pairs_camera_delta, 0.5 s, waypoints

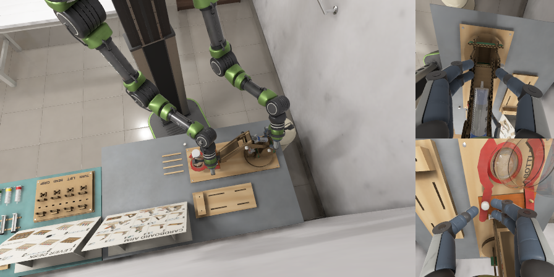R 18 140 1218, 5 36 93, -21 -91 36, 22, tips 0 -20 145, 12 19 147, -12 19 147. L 307 10 1167, 1 36 93, 20 91 -36, 38, tips 0 28 145, 12 -27 147, -12 -27 147. Base. Camera 2096, -1 -37 -93

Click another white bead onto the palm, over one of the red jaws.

R: position x=-3 y=-17 z=+11 rotation rx=+0.1 ry=-0.1 rz=+0.0 thumb thumb_x=+0 thumb_y=+0 thumb_z=+0 middle middle_x=+0 middle_y=+0 middle_z=+0 | L: position x=+0 y=+1 z=+4 rotation rx=-0.2 ry=+0.0 rz=+0.0 grip=+1 thumb thumb_x=+0 thumb_y=+0 thumb_z=+0 index index_x=+0 index_y=-2 index_z=+0 middle middle_x=+0 middle_y=+0 middle_z=+1 | base forward=+0 left=+0 turn_left=+0.0
